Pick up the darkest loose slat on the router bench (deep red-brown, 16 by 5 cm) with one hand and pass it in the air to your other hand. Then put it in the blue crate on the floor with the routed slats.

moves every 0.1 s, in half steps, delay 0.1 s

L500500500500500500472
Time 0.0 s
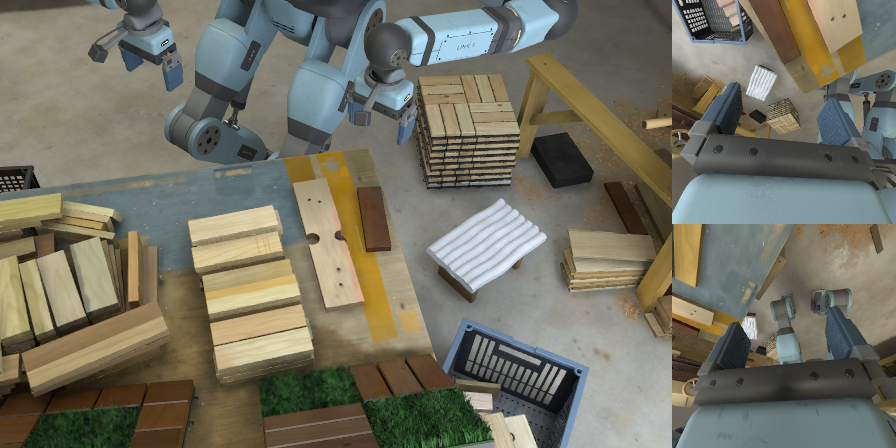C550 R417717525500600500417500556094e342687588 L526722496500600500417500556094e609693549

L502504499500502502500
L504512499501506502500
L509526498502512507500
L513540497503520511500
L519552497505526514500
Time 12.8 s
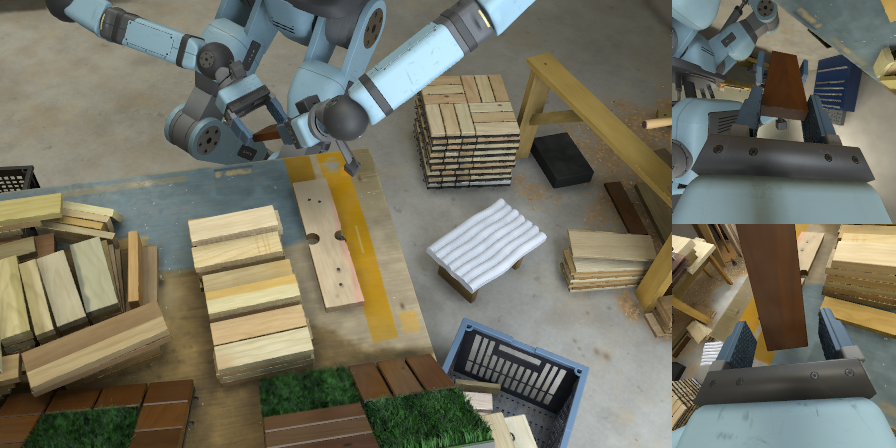C550 R470743516560541431424500434094e355721597 L487724497450565557425500434050e586644514

R460478535 L538490479497498495500
R441472545 L557490471494498492500
R427470552 L573494463492496490500e553544544
R420468556 L586498460491496485500
R416470555e421486567 L597504460490496483500
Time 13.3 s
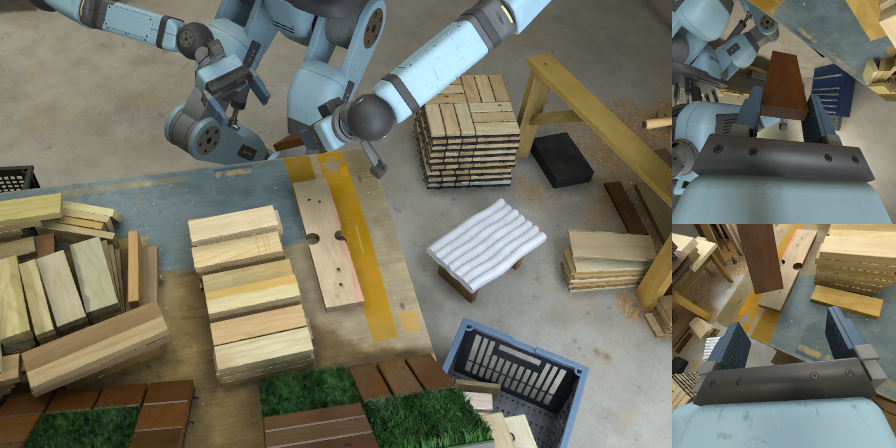C550 R458737526560541431424500435094e342718605 L499722491452570553426501432050e595650521

R413470552e427492579 L598508463490496483500
R413472552 L600510463489494485500
R418472547 L600512461488494483500e526596554
R428476542 L602514462488494483500e516558541
R444482533 L602512462488496483500e512542534
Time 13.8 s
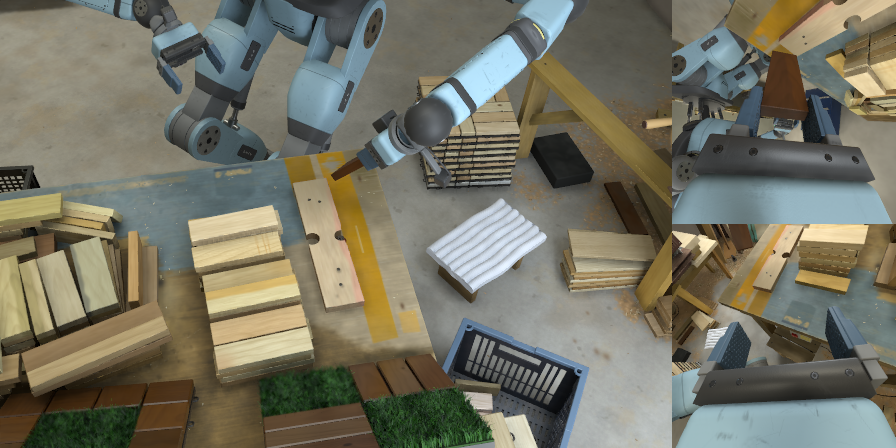C550 R433728541560541431424500435094e318709627 L529724479463583541431505428050e608680540

R463488524 L602510462488496483500e509534529
R481494512 L602512462488494481500e508522525
L598516463488494483500e507514520
L591524465488494483500e506510516
R500500500 L580538469488494483500e505508514
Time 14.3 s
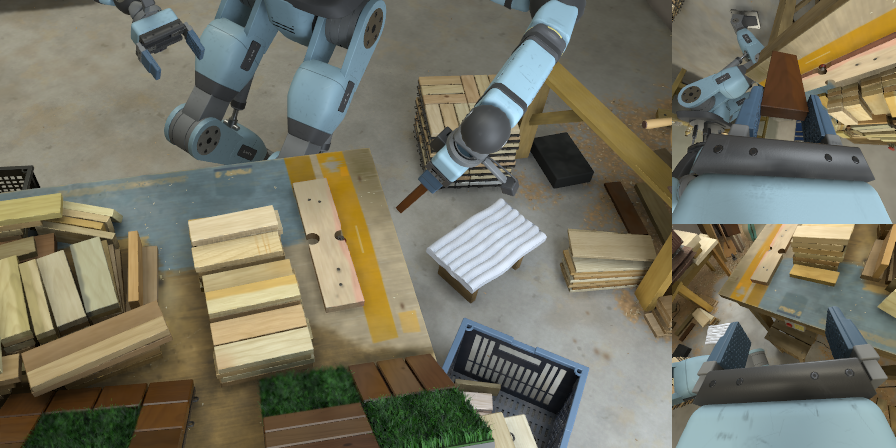C550 R425726546560541431424500434094e313706632 L556728469475592530436507424050e610687546

L566554473487494484500e504504509
L551570478489494487500
L539584483489494487500
L530596487489494487500
L526602488488494489500
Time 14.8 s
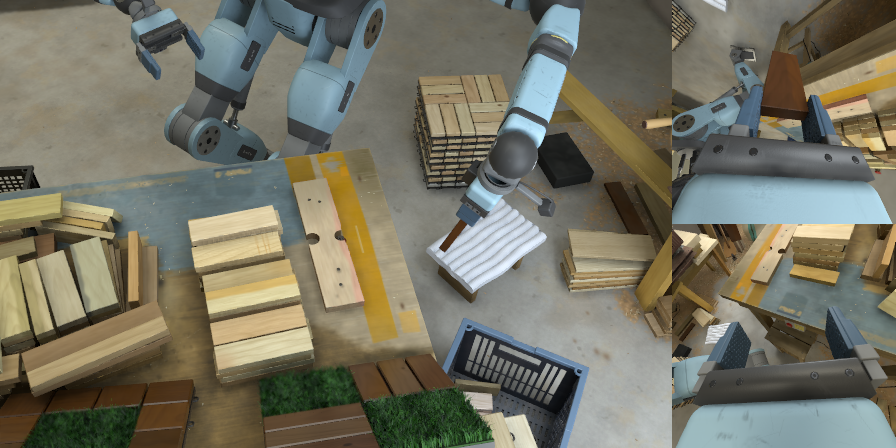C550 R425726546560541431425500434094e313706632 L570744463485597520441508420050e610688548

L526602488488494489500e494502490
L525602490490492489500
L523600489490492489500
L524600487488494489500
L524602487488494491500
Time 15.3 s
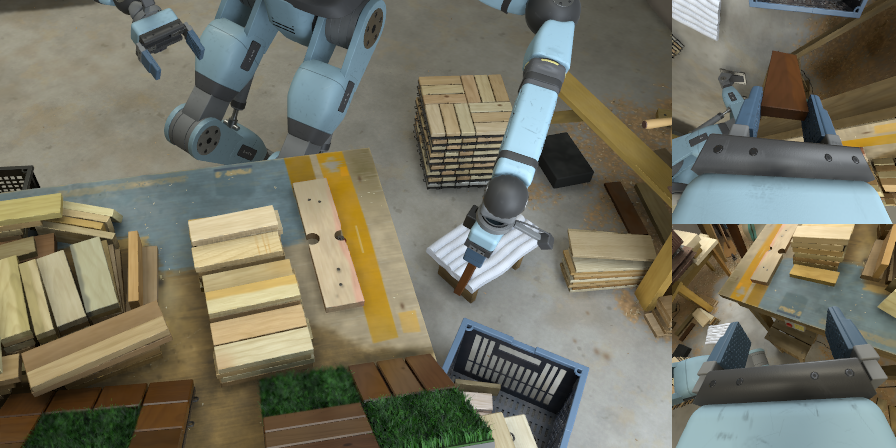C550 R425726546560541431424500434094e313706632 L578775460496599510448506415050e607693545

L523602489488492491500
L523602489488492489500
L523600489490494489500
L523596489490494489500
L521586491490494489500
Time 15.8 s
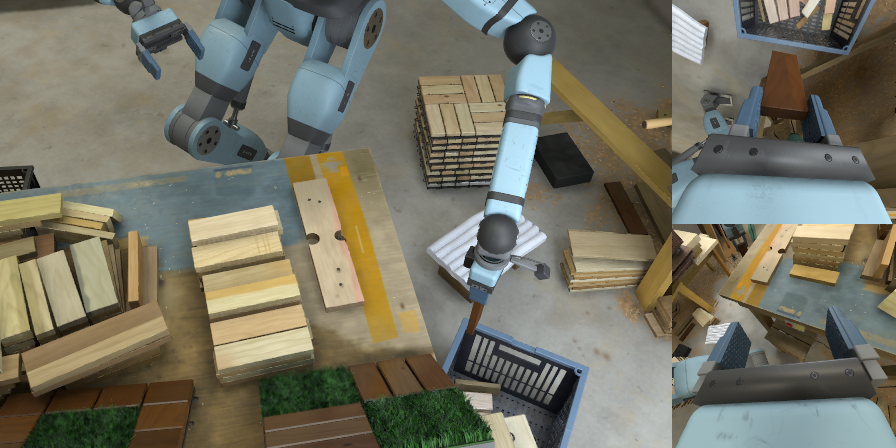C550 R425726546560541431424500434094e313706632 L584803457505600500454502411050e598712545

L518570492492494492500
L514552495493496494500
L509532498
L505516497499498498500
L502506499
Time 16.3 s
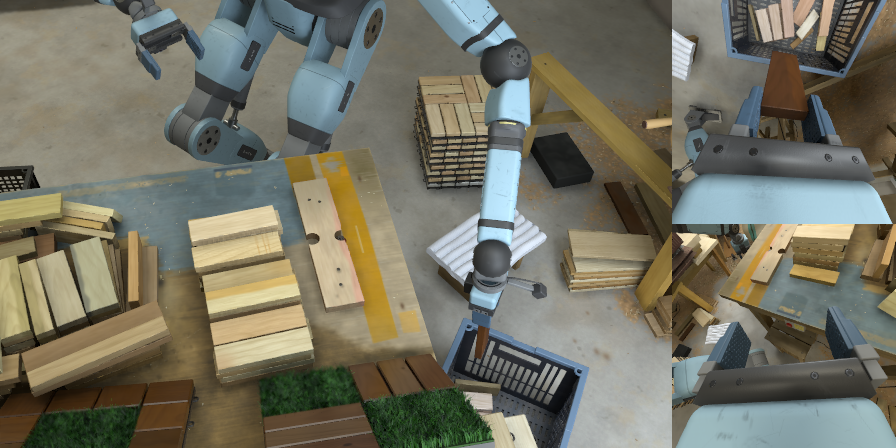C550 R425726546560541431424500434094e313706632 L588818456511599495457500410050e591721544

hold
hold
hold
R500502500 L500500500
R500508500e500508502 L500506500e502504499
R500516500e500518502 L500516500e502514499
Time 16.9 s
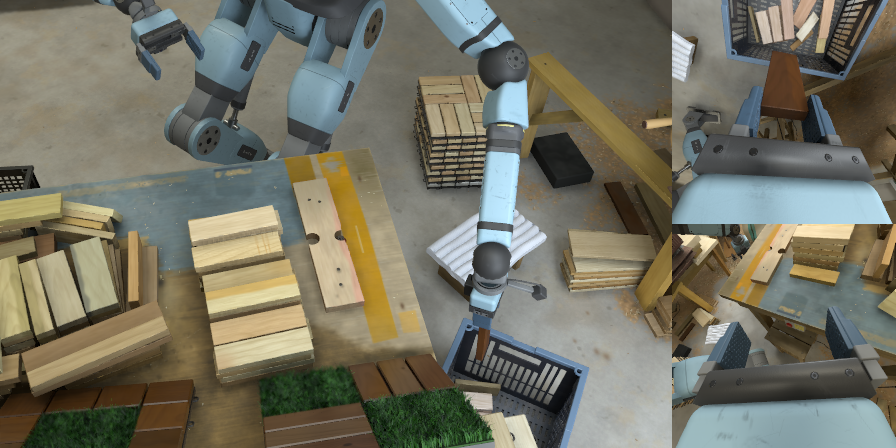C550 R425726546560541431425500434094e314706632 L588819456512599495458500409050e591721544

R500526500e500526500 L500526500e502524500
R500534500e500534500 L500532500e502532500
R500540500e500540502 L500540500e500540500
R500546500e501546502 L500546498e496546499
R500552500e501548504 L498550500e494548499
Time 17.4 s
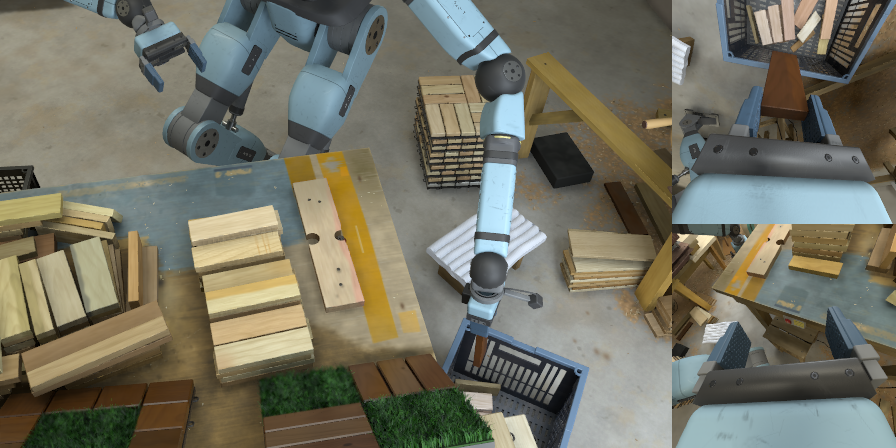C550 R425737546560541431425500434094e314717632 L588830456511599495458500409050e590732543

R500546500e501544502 L498546500e498544500
R500542500e500542502 L500542500e500542500
R500542500e500540500 L502540500e502542500
R500542500e500540500 L500542500e501542502
R498542500e500542500 L500542500e502542500
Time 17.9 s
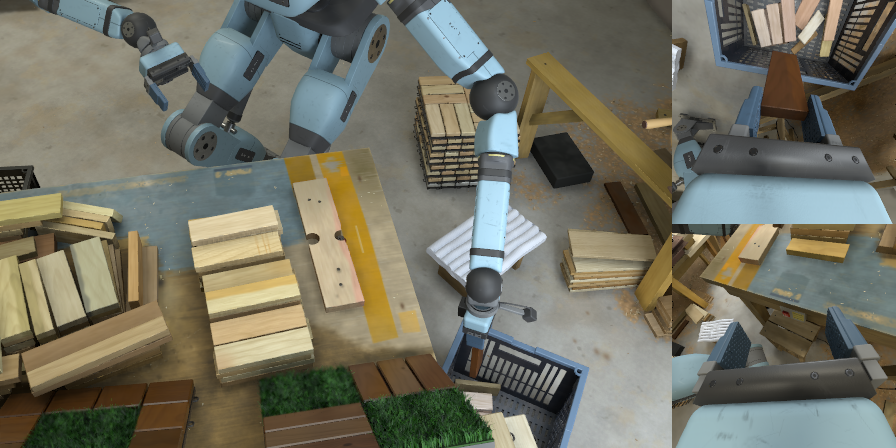C550 R425748546560541431425500434094e314726632 L588841456511599495458500409050e590741543

R500542500e500544502 L500542500e502542500
R500540500e500542500 L500538500e502540500
R500542500e500540500 L500540500e500540500
R500540500e500540500 L500540500e502540500
R500542500e500542500 L500542500e501542502
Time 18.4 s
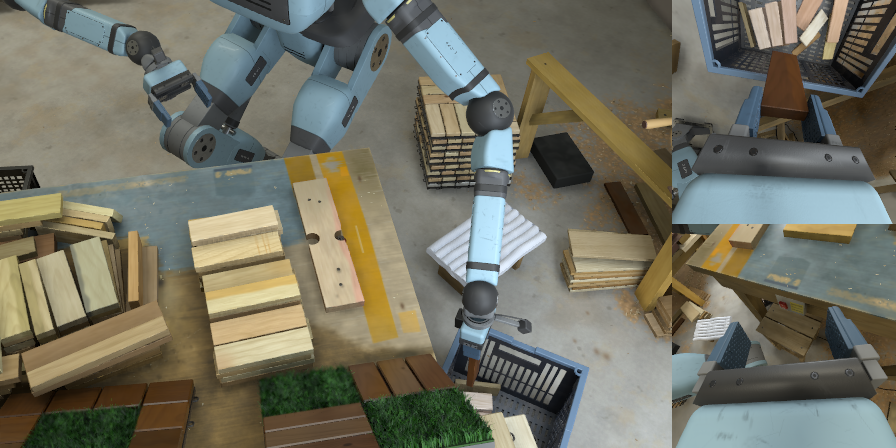C550 R425761546560541431425500434094e314740632 L588854456511599495458500409050e590755543

R500542500e500542500 L500542500e500542502
R500540500e500540500 L500540500e502540500
R500540500e500542500 L500540500e502540500
R500542500e500542500 L500540500e502542500
R500542500e500542500 L500540500e502542500
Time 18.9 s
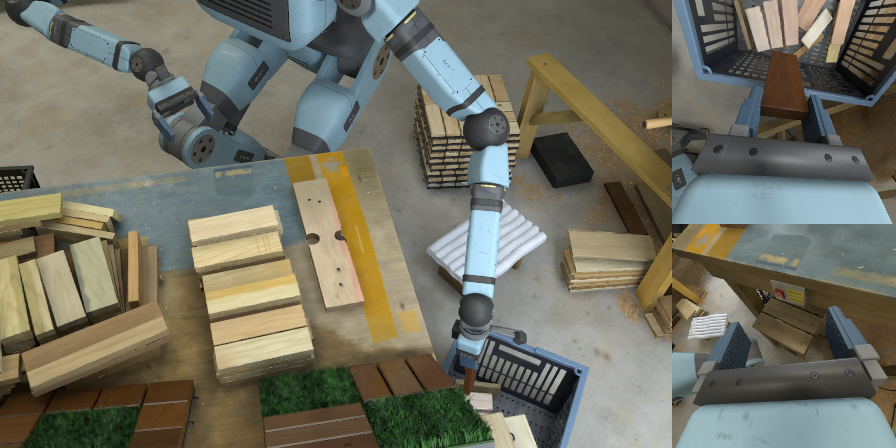C550 R425772546560541431425500434094e314752632 L588865456511599495458500409050e590767543

R500544500e500542502 L500542500e500542500
R500540500e500540502 L500540500e500540500
R500540500e500540502 L500540500e500540500
R500540500e500540500 L500540500e502540500
R500542500e500542500 L500542500e502542500
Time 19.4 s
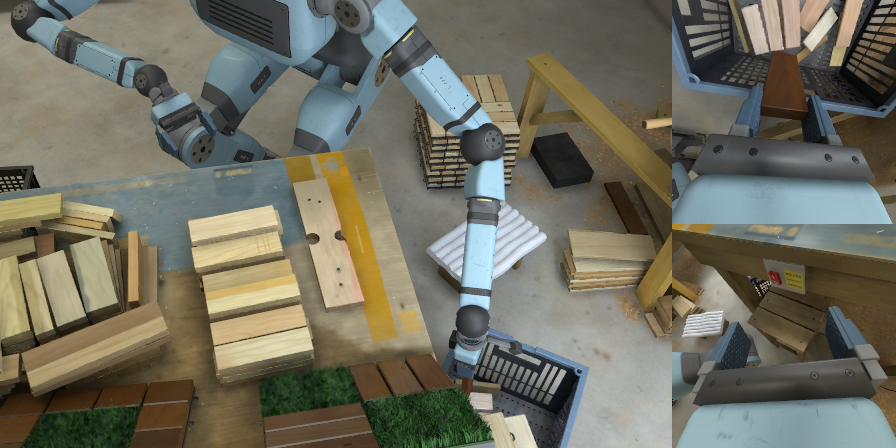C550 R425784546560541431425500434094e314763632 L588877456511599495458500409050e590778543

R500542500e500542500 L500542500e502542500
R500540500e500540500 L500538500e504540501
R500532500e499536498 L500530500e508534502
R500522502e499528498 L500522500e508526502
R500514502e498516500 L500514500e504516501
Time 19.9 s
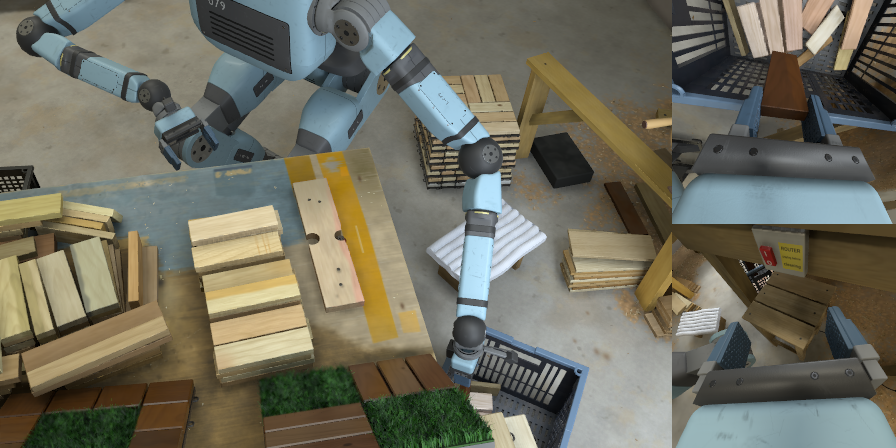C550 R425793546560541431424500434094e314774632 L588886456511599495458500409050e591789543

R500506500e500506500
Re500502500
hold
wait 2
L503506503
L506514508
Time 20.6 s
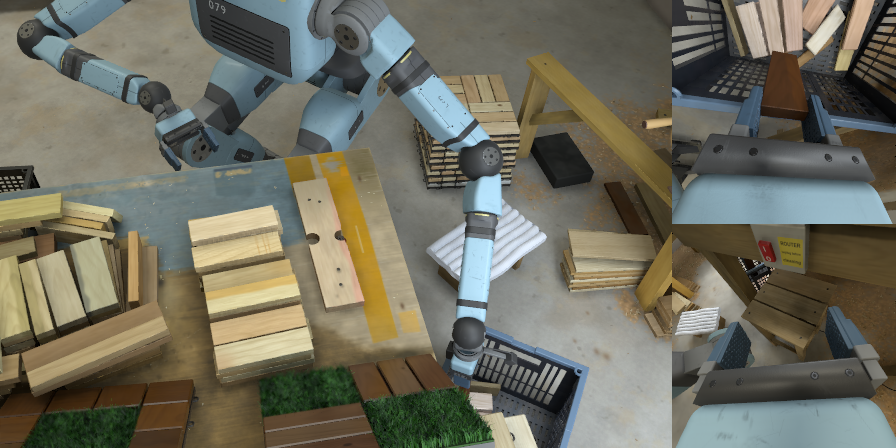C550 R425794546560541431425500434094e313774632 L588887456511599495458500409050e591789543

L512524517
L516534525498502500500
L521546530
L526554535
L526556535
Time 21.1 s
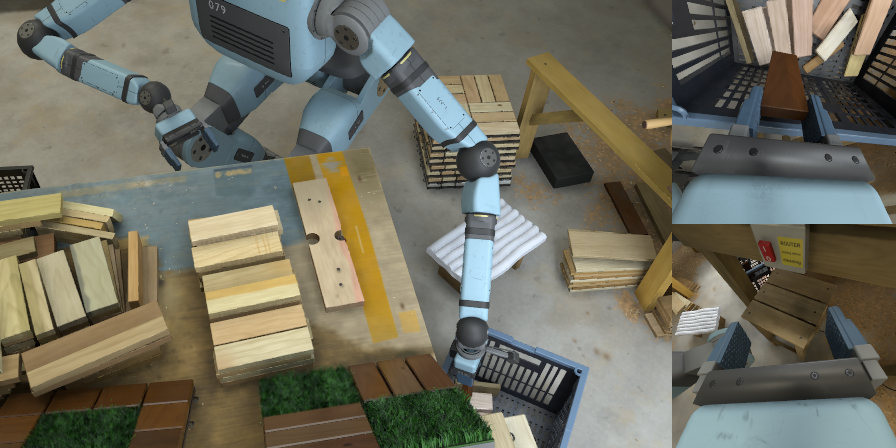C550 R425794546560541431424500434094e313774632 L593896462511599494457500410050e591792546

L523556533
L517556523
L511554515
L506550508
L503542503
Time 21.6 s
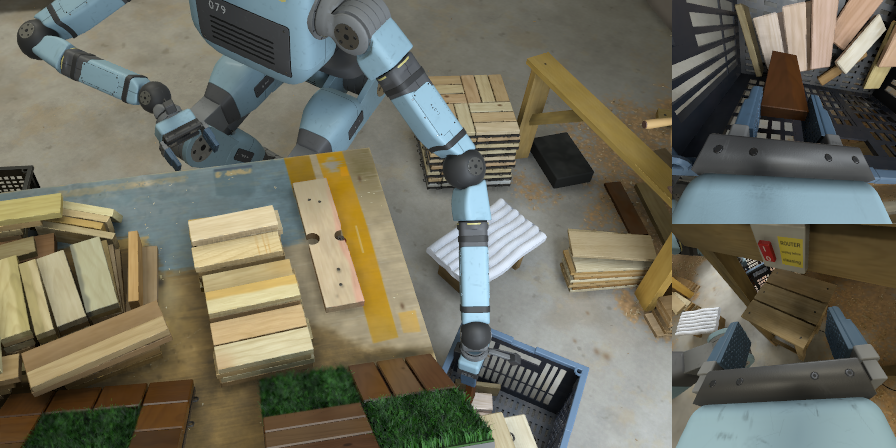C550 R425794546560541431424500434094e313774632 L598912469511599494457500410050e584800548

L500532502
L500522500
L500512500
L500506500500500500518
hold
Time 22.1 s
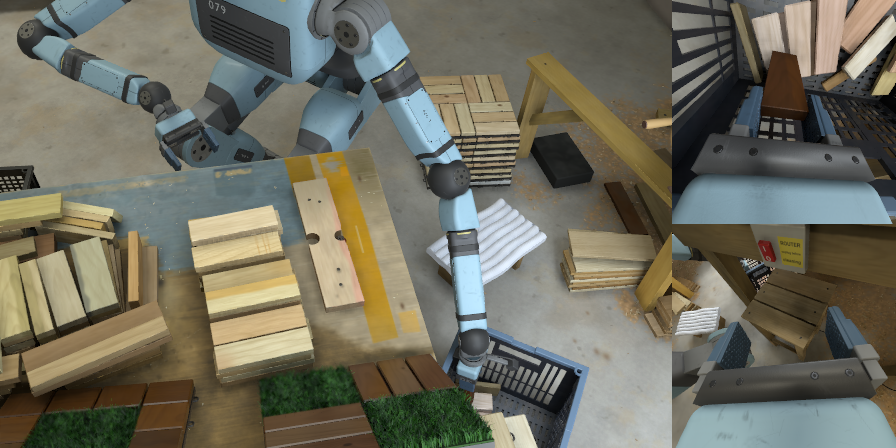C550 R425794546560541431424500434094e313774632 L598918469512599494457500410050e575805544

hold
L500502500
L500500500
L500490500
L502476500
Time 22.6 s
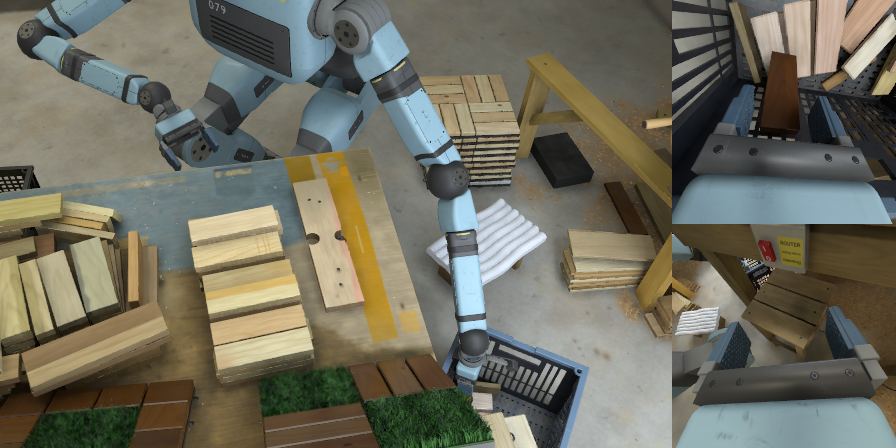C550 R425794546560541431425500434094e313774632 L598918469512599494457500410068e575805544

L502456499
L505438497500500500526
L507420498
L507408498e574430517
L505402497
